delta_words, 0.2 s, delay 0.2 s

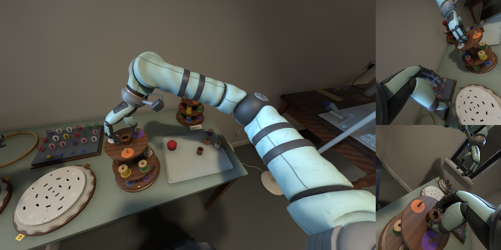R -160 307 236, 5 99 -12, -91 -1 -41, 23, tips 13 21 104, 20 56 105, 5 56 105. L -389 247 133, 1 100 0, -27 0 -96, 39, tips 12 -13 104, 20 -65 105, 5 -65 105. Base. Head -20 31. Camera 519, 6 71 70, 100 -9 0

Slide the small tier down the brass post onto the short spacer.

R down 5 close 15t502519495i498489497m500492497 L right 0 open 1t500500500i500499500m500500500 B500500500
